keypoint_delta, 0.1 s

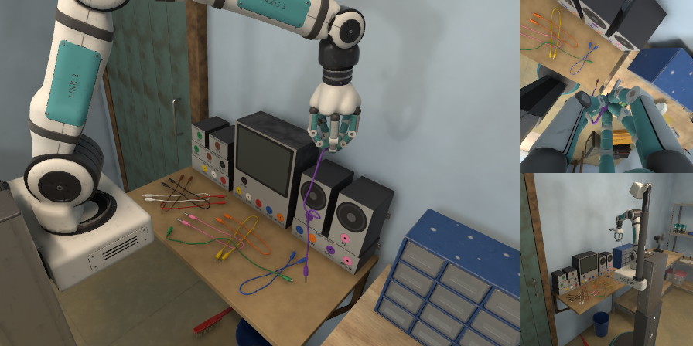R 190 357 679, 13 99 3, 44 -3 -90, 8, tips 0 -9 145, 17 -5 145, 6 8 146, -9 14 146, -14 -6 146. Base. Camera 853, 4 55 83, 100 -7 0

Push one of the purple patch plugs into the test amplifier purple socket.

R494468498514498495508498509t500511493i486506491m485485486r507479486l519512486 B500500500
